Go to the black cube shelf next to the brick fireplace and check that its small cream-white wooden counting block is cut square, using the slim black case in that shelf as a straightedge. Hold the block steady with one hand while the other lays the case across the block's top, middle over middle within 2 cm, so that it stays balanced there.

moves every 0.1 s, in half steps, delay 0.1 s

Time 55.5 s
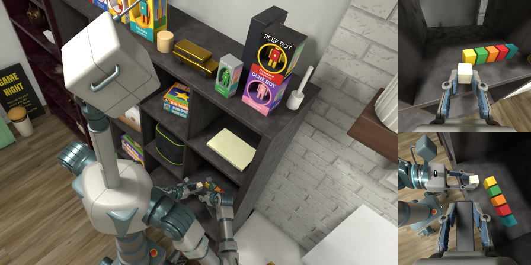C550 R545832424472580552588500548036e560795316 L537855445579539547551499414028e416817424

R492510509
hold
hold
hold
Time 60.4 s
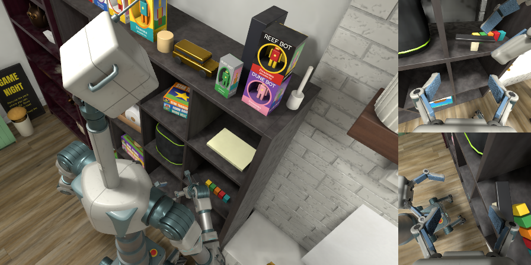C550 R519835433470580552586500550096e548807328 L498849434580539546550500414096e379813420

R479498472 L463492498
R488498486 L482496499
L494496500
hold
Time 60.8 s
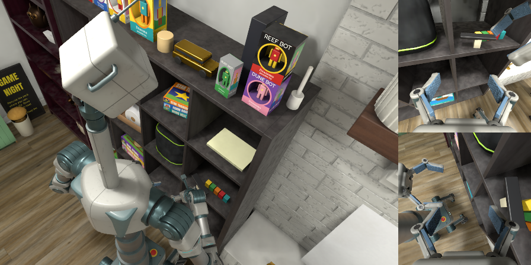C550 R515835428470580552586500550096e547806322 L491848434580539546550500414096e372810420

hold
hold
hold
L500498497
hold
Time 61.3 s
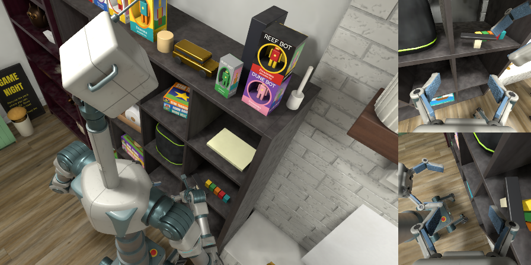C550 R515835428470580551586500551096e547806323 L491848434579539546550500414096e372810420

hold
L499498499
hold
hold
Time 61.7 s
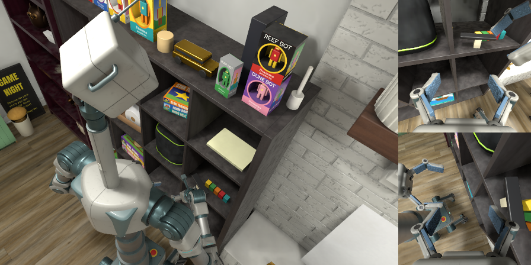C550 R515835428470580551586500551096e547806323 L492848433579539546551500414096e372810419

hold
hold
hold
hold
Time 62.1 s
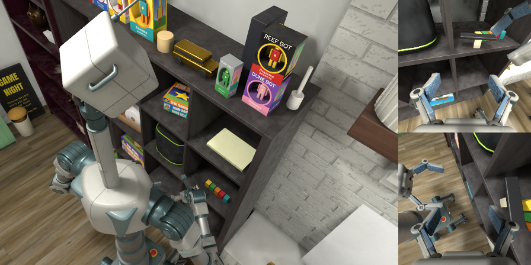C550 R515835428470580551586500551096e547806323 L492848433579539546550500414096e372810419

done
